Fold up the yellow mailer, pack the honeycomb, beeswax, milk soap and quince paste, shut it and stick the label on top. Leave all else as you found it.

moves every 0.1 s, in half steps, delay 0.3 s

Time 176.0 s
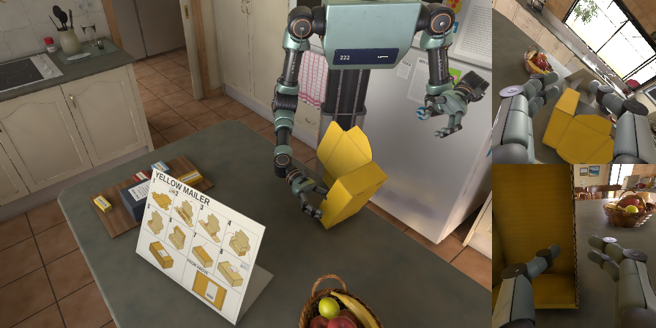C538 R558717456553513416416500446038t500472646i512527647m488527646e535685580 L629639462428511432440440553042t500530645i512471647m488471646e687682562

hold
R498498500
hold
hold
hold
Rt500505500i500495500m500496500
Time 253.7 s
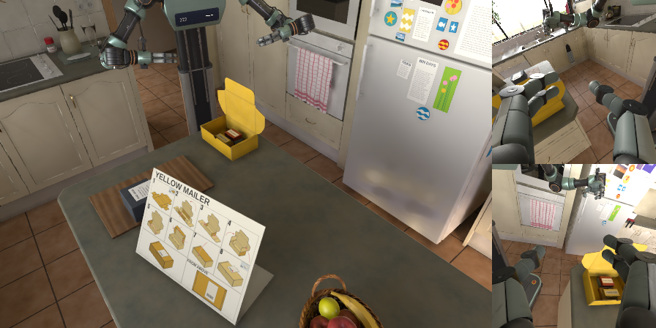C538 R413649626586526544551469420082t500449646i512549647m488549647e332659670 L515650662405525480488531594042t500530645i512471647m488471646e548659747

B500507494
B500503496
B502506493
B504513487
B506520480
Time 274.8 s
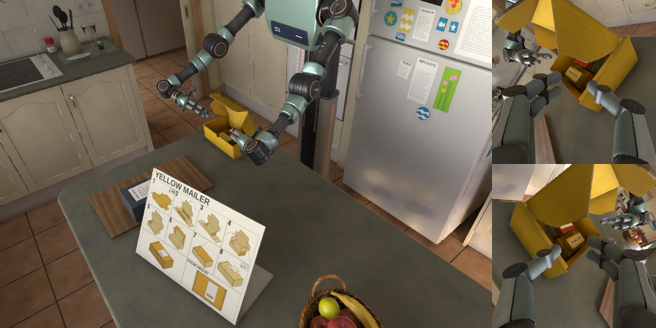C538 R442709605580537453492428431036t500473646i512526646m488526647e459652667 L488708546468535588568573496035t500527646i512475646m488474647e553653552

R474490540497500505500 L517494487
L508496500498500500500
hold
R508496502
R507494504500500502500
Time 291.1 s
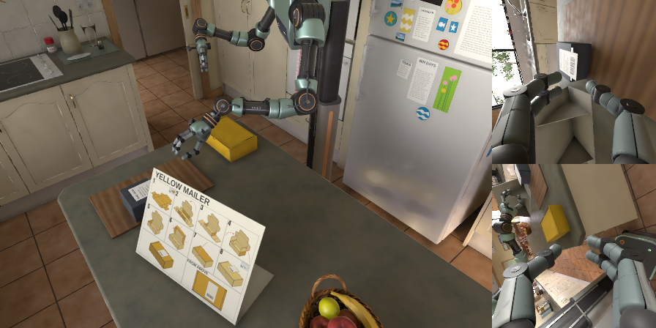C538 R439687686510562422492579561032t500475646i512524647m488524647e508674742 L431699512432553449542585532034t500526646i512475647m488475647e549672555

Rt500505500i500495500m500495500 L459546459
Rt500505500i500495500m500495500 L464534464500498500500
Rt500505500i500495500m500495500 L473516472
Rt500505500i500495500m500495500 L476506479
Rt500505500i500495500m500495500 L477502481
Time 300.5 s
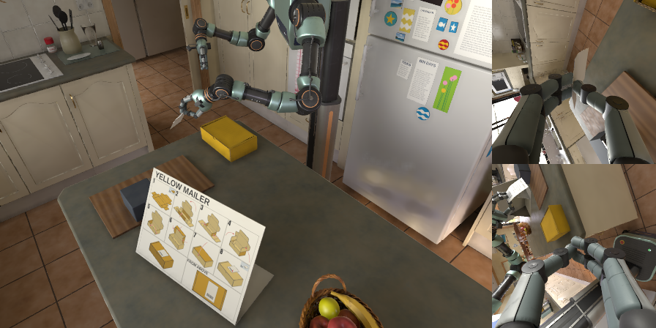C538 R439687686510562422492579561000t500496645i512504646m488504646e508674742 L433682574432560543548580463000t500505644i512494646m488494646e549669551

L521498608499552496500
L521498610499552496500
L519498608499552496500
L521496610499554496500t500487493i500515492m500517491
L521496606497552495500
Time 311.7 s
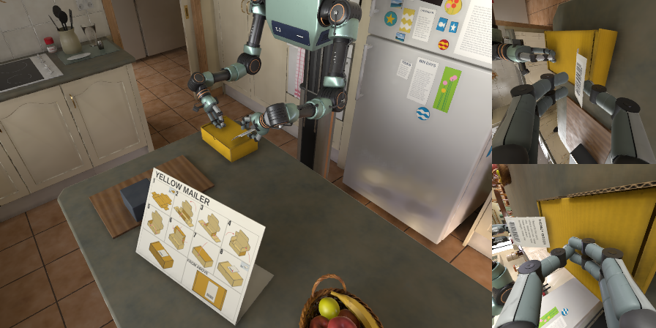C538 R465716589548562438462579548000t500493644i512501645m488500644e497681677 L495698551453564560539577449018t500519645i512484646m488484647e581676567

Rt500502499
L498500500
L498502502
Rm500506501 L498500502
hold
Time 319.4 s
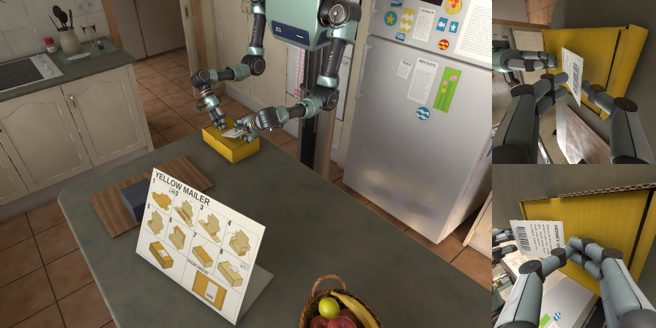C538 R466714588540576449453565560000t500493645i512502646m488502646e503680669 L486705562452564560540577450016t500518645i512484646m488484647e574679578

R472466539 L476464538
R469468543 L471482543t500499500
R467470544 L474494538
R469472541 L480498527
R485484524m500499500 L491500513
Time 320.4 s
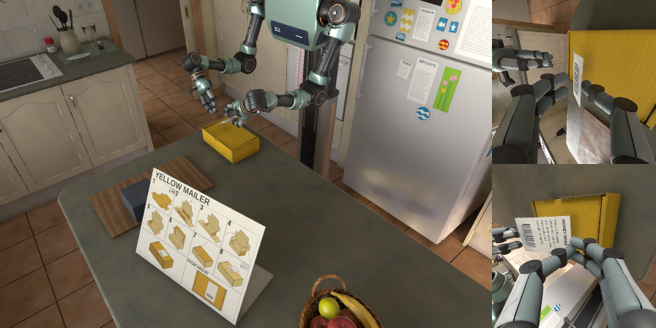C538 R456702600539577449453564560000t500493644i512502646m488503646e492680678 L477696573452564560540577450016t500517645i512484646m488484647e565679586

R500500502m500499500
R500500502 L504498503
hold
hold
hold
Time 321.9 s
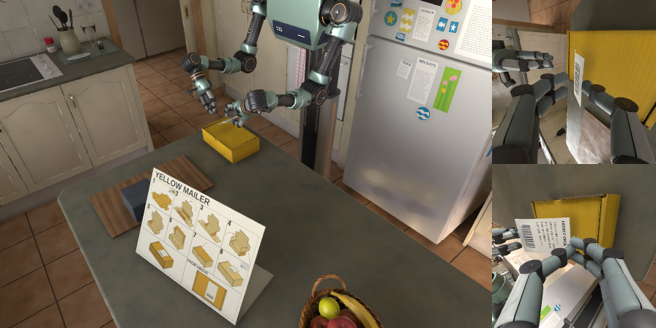C538 R456702600540577449453564560000t500494644i512502646m488503646e492679678 L478696573452564560540577450017t500518646i512484646m488484647e566678587

R479498483500500500500 L479498483 B485500500
R479498483 L479498483 B485500500
R477498481 L477498481 B484500500
R477498481 L478498479 B484500500
R477498481 L477498481 B484500500
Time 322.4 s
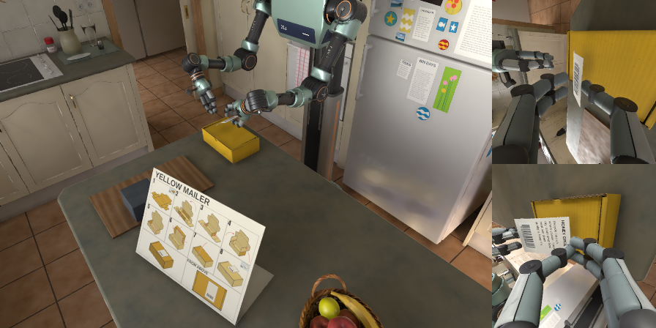C538 R456702600540576450453564560000t500494644i512502646m488503646e493675679 L477696573452564560539577450016t500517645i512484646m488484647e566674587

R477498481 L477498481 B484500500
R477498481 L477498481 B484500500
R479498483 L479496482 B485500500
R481496484 L481496484 B485500500
R483496484 L482498486 B486500500
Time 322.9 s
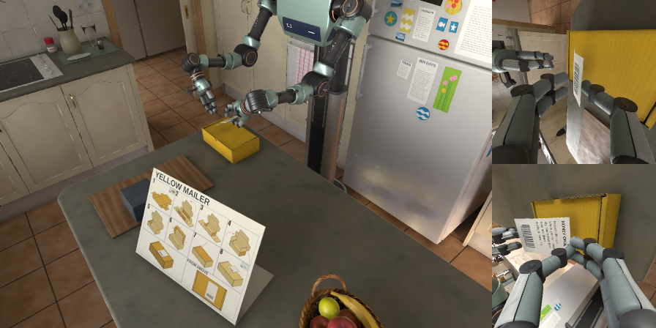C538 R456702600540576450453564560000t500494644i512502646m488503646e494670679 L477696573452564560540577450016t500517645i512484646m488484647e567668587

R482498486 L484498487 B488500501
R484498489 L484498487 B489500501
R488498489 L488498489 B491500500
R489498492 L489498492 B492500499
R493498494 L493498494 B494500500
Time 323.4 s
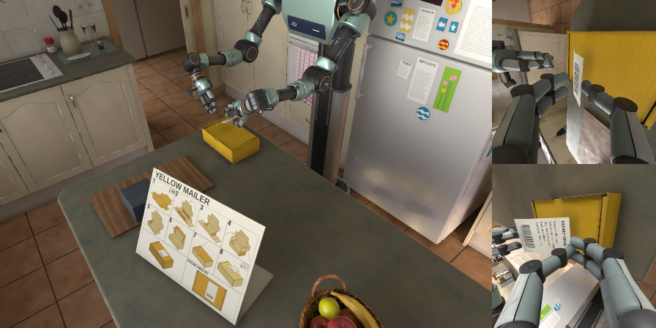C538 R456702600540577450453564560000t500494644i512502646m488503646e495665680 L478696573452564560540577450016t500517645i512484646m488484647e568663587

R495498497 L496498497 B496500500
L500498498t500501500 B498500500
hold
hold
hold
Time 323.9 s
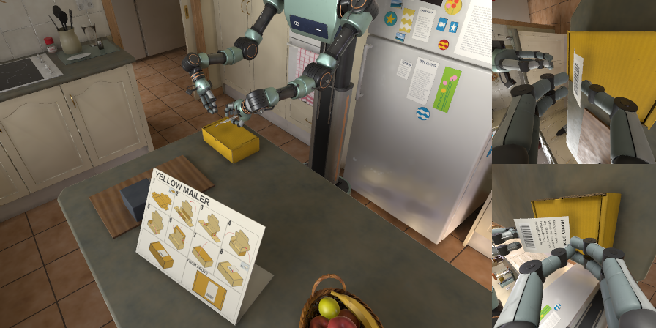C538 R456702600540577449453564560000t500494644i512502646m488503646e495662680 L478696573452564560540577450016t500517645i512484646m488484647e568660587

hold
Lt500499500
hold
hold
R510500490511500508500 L502516500
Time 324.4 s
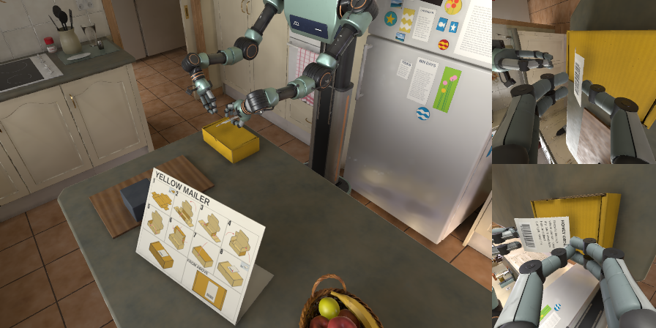C538 R456702600540577449453564560000t500494644i512502646m488503646e495662680 L478696573452564560540577450017t500518646i512484646m488484647e569660587

R519500477523500517500 L503532496
R524500470526500522500 L508536491
R522500474523500519500 L513532488
R515498485514500513500 L515532489
L512530490
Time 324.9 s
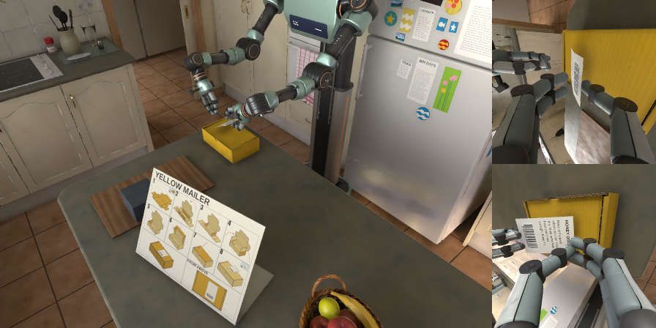C538 R459703596532586460447551568000t500494644i512502646m488503646e499661673 L478702572452564560540577450016t500517646i512484646m488484647e568659587

L507530493
R499498504500500500500 L507526497
L506516499
hold
hold
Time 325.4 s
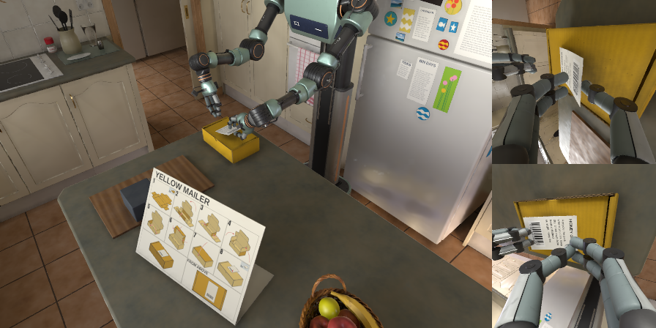C538 R460703594527590465444544571000t500494644i512502646m488503646e502660670 L480711569452564560540577450016t500517646i512484646m488484647e569658584

hold
hold
hold
R501496504 L501496504
hold
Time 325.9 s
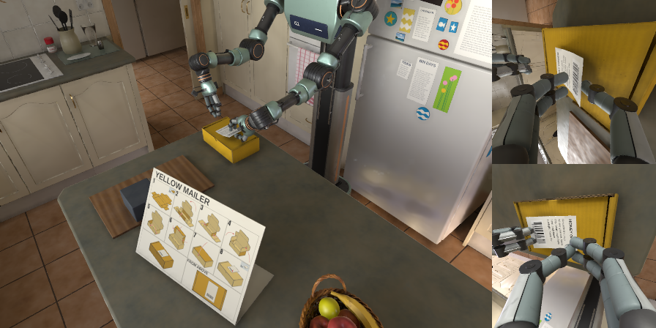C538 R460703594527590465444544571000t500494644i512502646m488503646e502660670 L481712568452564560540577450016t500517646i512484646m488484647e569658584

hold
R504498503
Lt500501500
hold
R510504492502500500500
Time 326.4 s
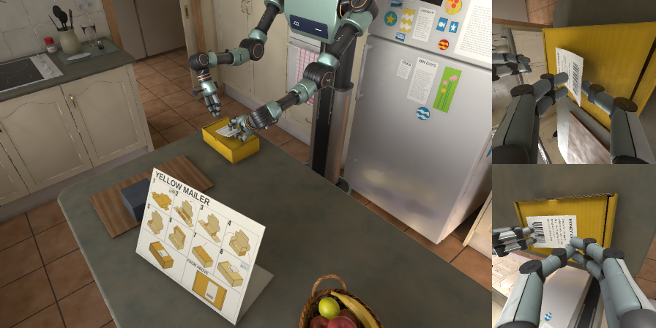C538 R460703595527590465444544571000t500494644i512502646m488503646e502660670 L481711569452564560540577450016t500517646i512484646m488484647e569658584

R524518474504500503500
R531530466504500503500
R529534467504500503500 Lt500499500
R521532478 L504496503
R510530492
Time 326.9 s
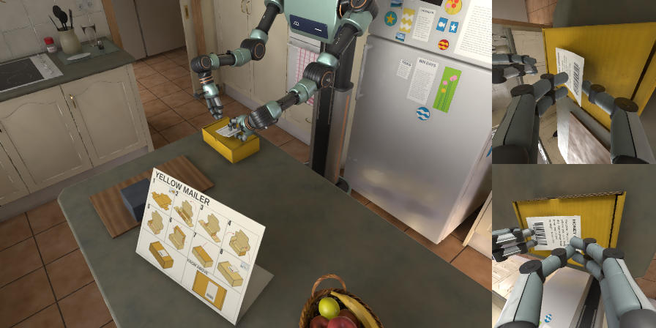C538 R464707590526591467444542571000t500494644i512502646m488503646e504659667 L480711569452564560540577450017t500518646i512484646m488484647e569658584

R502526502
R499522506
R499518506
R501510506
R501506504
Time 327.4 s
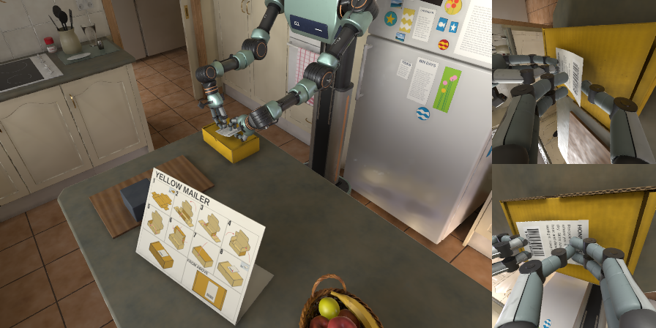C538 R466715587526591468444541572000t500494644i512502646m488503646e505658665 L481711569452564560540577450016t500517646i512484646m488484647e569658584

hold
hold
hold
R504486499498500500500
R509470494
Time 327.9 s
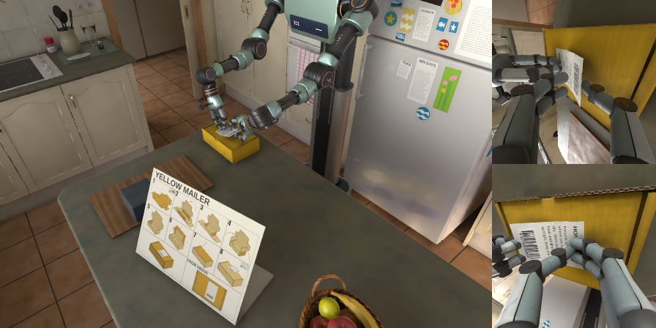C538 R466716587525591468444541572000t500493644i512501645m488501645e505658665 L481711569452564560540577450016t500517646i512484646m488484647e569658584

R518468483495500497500
R523480478493500494500
R523496478493500494500
R515508485 Lt500500499
R507516495498500498500
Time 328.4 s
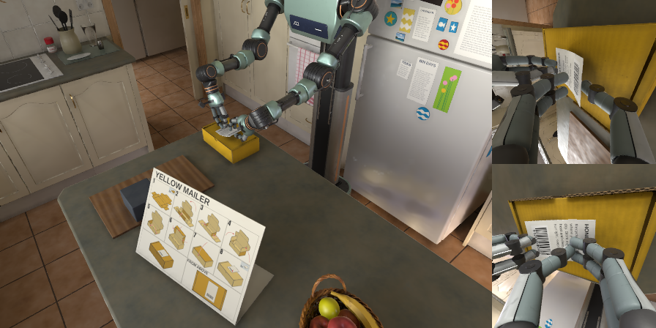C538 R469712584527590465445545570000t500493644i512502646m488502646e506658664 L481711569452564560540577450016t500517646i512484646m488484647e569658584

R501522504
R498524508
R498522508
R501516506
Lt500500501
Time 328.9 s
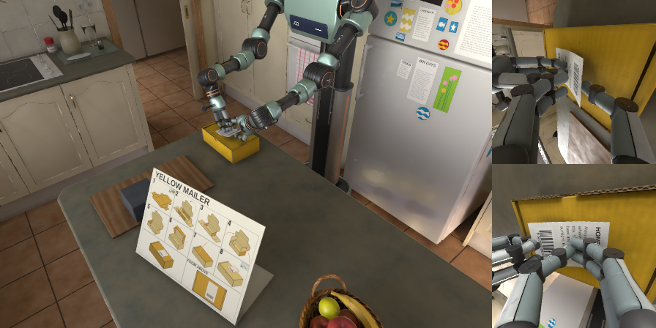C538 R470716582529588463446547569000t500493644i512502645m488501645e505657664 L480711569452564560540577450016t500518645i512484646m488484647e569658584

Rt500507497i500499500m500500501
Rt500516492i500493496m500494497
Rt500524486i500487493m500488493 Lt500499500
Rt500524487
L502498498498500498500
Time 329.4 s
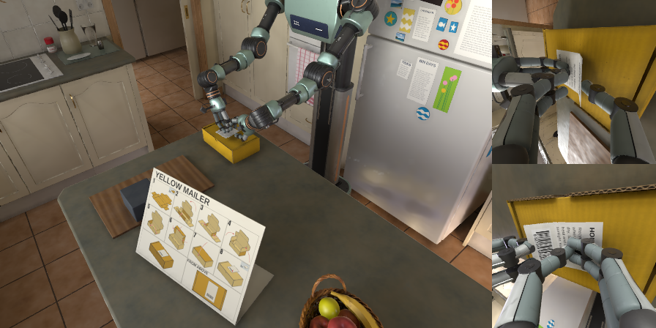C538 R470717582529588463445547569000t500493644i512499644m488498644e505656664 L481711569452564560540577450017t500518646i512484646m488484647e569658584

L505496495491500492500
L510494490484500489500
L513494484480500486500
L518492481479500483500t500497498
L521488476477500483500
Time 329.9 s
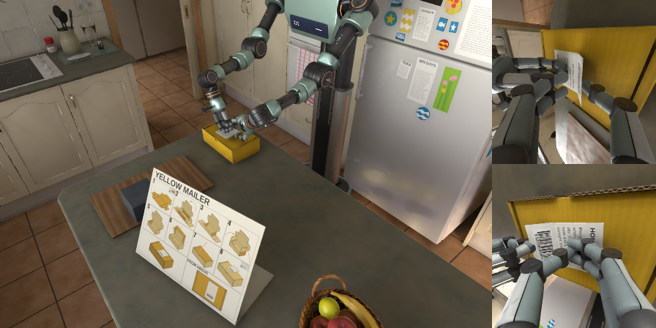C538 R470717582530588462446548569000t500495644i512498644m488498643e505656664 L482711568456571555544570444018t500519647i512484646m488484647e569659585

Rt500523487 L521488476477500483500t500497498
L514490482484500489500t500497498
hold
Lt500500501
R502512509 Lt500501501
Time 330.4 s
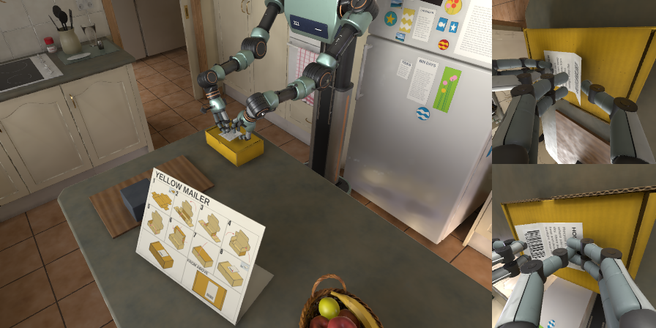C538 R470717581529588462446548569000t500496644i512499644m488498643e505656664 L486710563466584543552555434015t500516645i512484646m488484647e568660588

L500498502t500501501
hold
L500500502
L498500502
hold
hold
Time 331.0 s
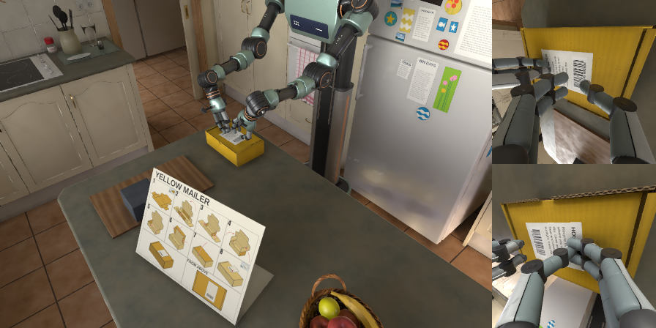C538 R470717581529588462446548569000t500496644i512499644m488498643e505656664 L486710563466584543552554434015t500517646i512484646m488484647e568660587

hold
R494510519500500500500 L485496524496500497500t500495500i500504500m500505500
R486508530 L473496542495500495500
R481506535500500498500 L468498547493500494500t500495500i500504501m500505500
R479506534498500498500m500488494 L472502539493500494500t500495500i500504500m500505500
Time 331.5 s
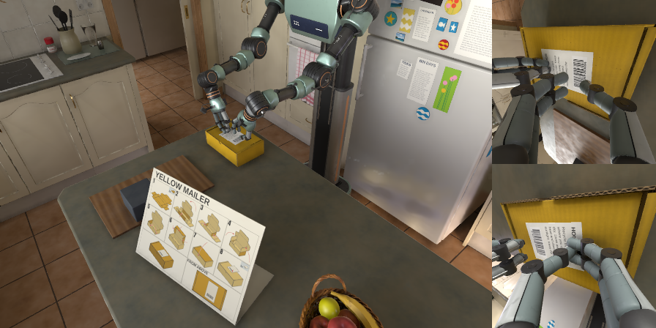C538 R469717582529588462446548569000t500496644i512499644m488498643e505657664 L484710565467585542552553433011t500514646i512486646m488486647e567659589

R482504531t500521488i500488493m500488494 L474502536495500495500t500495500i500505500m500505500
R487502526500500500500t500519489i500489494m500490495 L480504531496500497500t500495500i500505500m500505500
R495502515t500517491i500491495m500492496 L488512520496500499500t500496500i500505500m500505500
Rt500521488i500488493m500488494 L498520510t500498499i500501499m500502499
Rt500515492i500492496m500493496 L504522501t500491496i500506497m500507497
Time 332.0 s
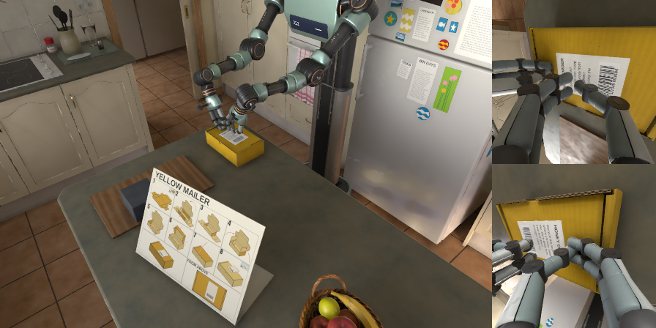C538 R465717589531587460447550568000t500496644i512499644m488498644e503660669 L476712574471588537554548431000t500507646i512492647m488494647e561658595

Rt500520489i500489494m500489494 L504524499t500484492i500512495m500512494
Rt500511495i500495498m500496498 L505516497t500484491i500512495m500513494
L507512495t500492496i500506498m500507497
Rt500510495i500496498m500497499 L514508491i500506497m500508497
Rt500509496i500497498m500497499 L522508482m500507497
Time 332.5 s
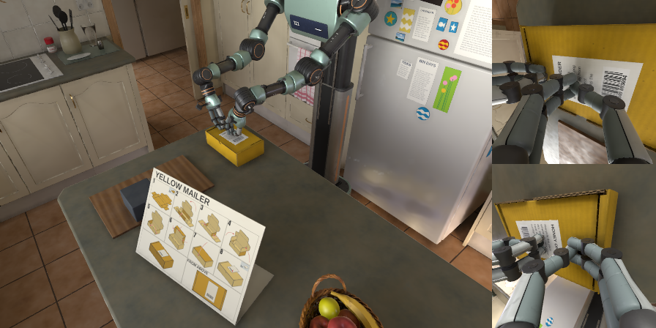C538 R465717589531587460446550568000t500496645i512500645m488499644e502660669 L477717574470588537554547431000t500500643i512496645m488496646e561658596

L525508477502500500500t500488493i500512494m500513493
Rt500510495i500496498m500496498 L528506473t500485491i500515493m500516492
Rt500511494i500495498 L528506473502500500500
Rt500512494 L525506477
Rt500513493i500493497m500494497 L528506475
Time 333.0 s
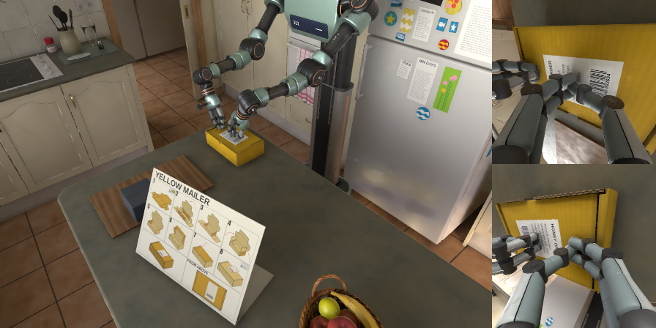C538 R465717589531587460446550568000t500496645i512500645m488499644e502660669 L481717570470587538554548431000t500499643i512495645m488496646e564659593

Rt500510495i500496498m500497498 L527506479502500500500
Rt500505497i500499499m500501500 L522506480
R502502502t500502499i500502501m500503501 L517504485
R504490503t500500499i500503501m500504502 L511492494t500489494i500512495m500512495
R504476501t500501499 L506478501t500493496i500508496m500509496
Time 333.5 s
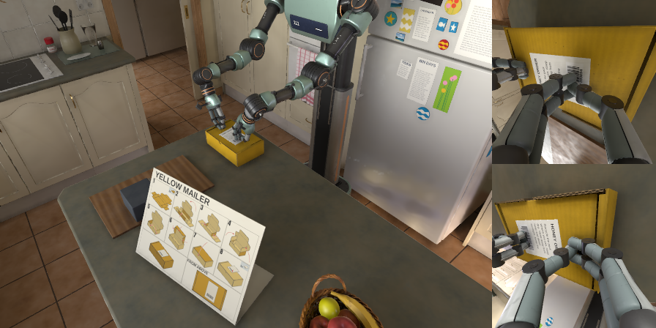C538 R465717589531587460446550568000t500496645i512500645m488500644e502660669 L486717564468586539553550432000t500499643i512495645m488497646e567660589

R502462502498500498500 L504462501502500500500t500495497i500506498m500507497
R498454510495500497500 L509456496504500503500
R490452518493500494500 L515452485507500506500t500492496i500507497m500508496
R487454524491500494500 L520452480509500508500
R491470516 L513468484t500491495i500508496m500509496
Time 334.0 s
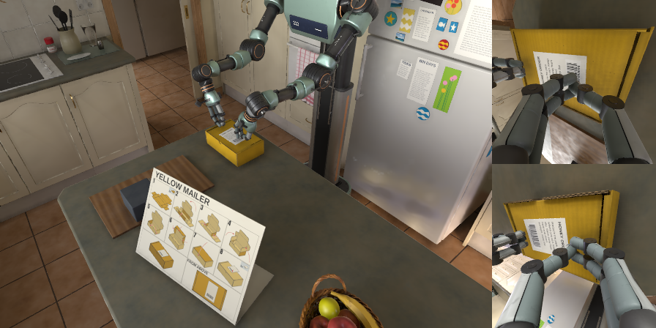C538 R464709590532585459447552567000t500495645i512503645m488502645e503661670 L488710562468585541553552433000t500501644i512496646m488497646e569661588

R496490507498498498500 Lt500490495
L502498500t500492496i500507497m500508496
R502498502 Lt500498499i500502499m500503499
Lt500502500i500499500m500499500
Rt500500499 Lt500502500
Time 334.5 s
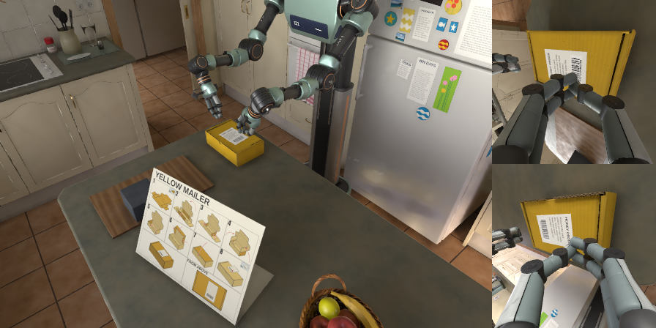C538 R462704592535583456448556565000t500495645i512503645m488502645e500661672 L490704559465583544551556435000t500501644i512496645m488497646e571661585

Rm500502500 Lm500501500
hold
Ri500502501m500502501
L504498501
Rm500502501 Lm500500499
hold
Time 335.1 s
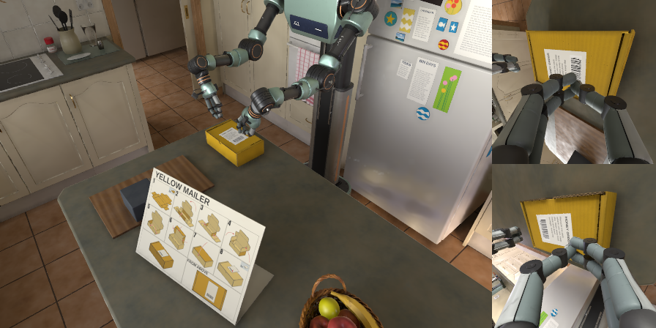C538 R462704592535583456448556565000t500495644i512502645m488503645e501661672 L490704559465583544551556435000t500504644i512495646m488496647e571661585

hold
R494472521498500500500t500497501i500505501m500505501 L518474489502500500500t500504501i500497501m500497501
R488448540496500497500t500481503i500519503m500519503 L536452475504500503500t500519503i500483503m500482503
R484438550496500497500t500465502i500529502m500528502 L545440468t500534502i500473502m500472502
R486440548496500497500t500465500i500530500m500530500 L545442470504500503500t500534500i500471500m500470500
R484438548496500497500i500524499m500524499 L543440468t500524499i500477499m500477499
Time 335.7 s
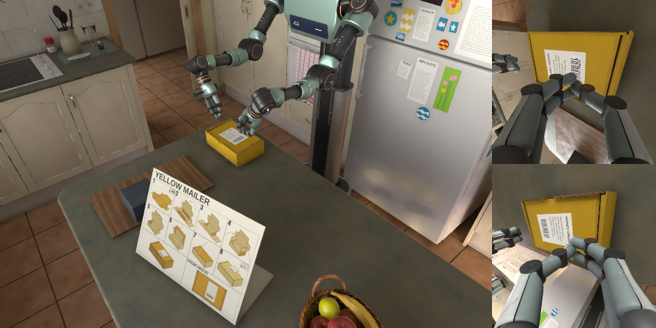C538 R460699596535582455449557564004t500489645i512509647m488510647e500662675 L494699556465582544551557435002t500509645i512491647m488491647e574661582

R484440548i500515499m500515499 L541442469504500503500i500485499m500484499
R484440548497500495500t500497499 L541444469504502503500m500492499
R485440546i500503499 L543444468504502503500t500501500
R487446542496500497500t500501500 L545442468503498505500
R491456533496500497500 L540446473503498505500
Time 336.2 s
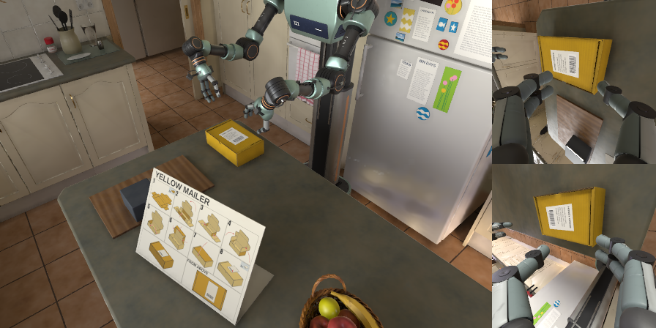C538 R457685607536581453450559563070t500455645i512542647m488542647e494663683 L503686548463581546550559437068t500544646i512459647m488459647e581659574

R496476520m500499500 L526468485503498505500
R500490508498500500500 L509486496502500502500
L502498500
Ri500499500
hold
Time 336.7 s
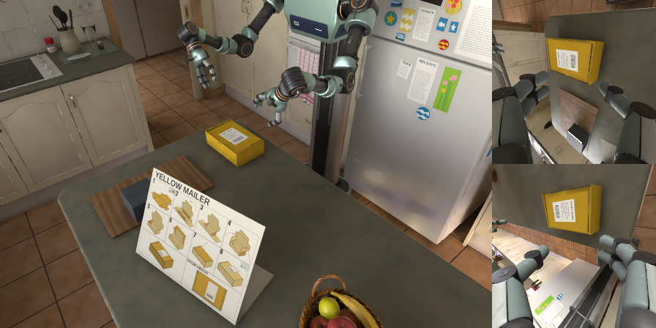C538 R454674615538579451452562562071t500455645i512543647m488543647e489662688 L512674541459578548548563439071t500545646i512457647m488457647e587656568

hold
hold
hold
hold
hold
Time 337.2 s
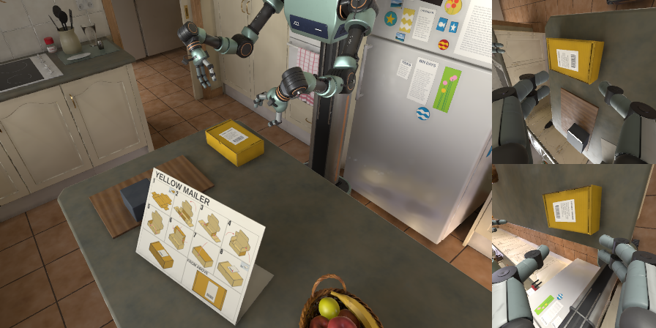C538 R454674615538578451452562562070t500456645i512543647m488543647e489662688 L512674541460578548548563439071t500545646i512457647m488457647e587656568

hold
hold
hold
hold
hold
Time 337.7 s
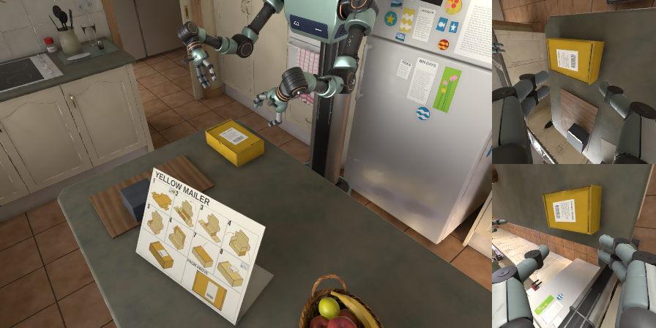C538 R454674615538578451452562562070t500456645i512543647m488543647e489662688 L512674541460578548548563439071t500545646i512457647m488457647e587656568

hold
hold
hold
hold
hold
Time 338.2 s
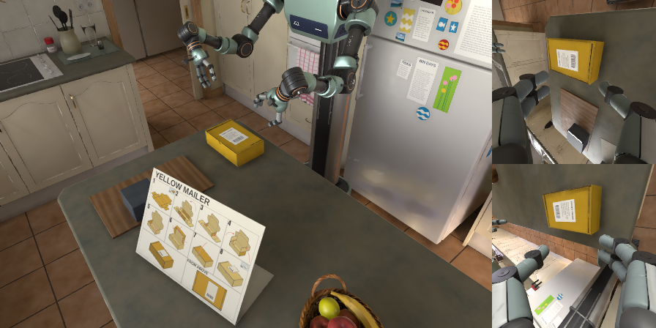C538 R454674615538578451452562562070t500456645i512543647m488543647e489662688 L512674541460578548548563439071t500545646i512457647m488457647e587656568

done
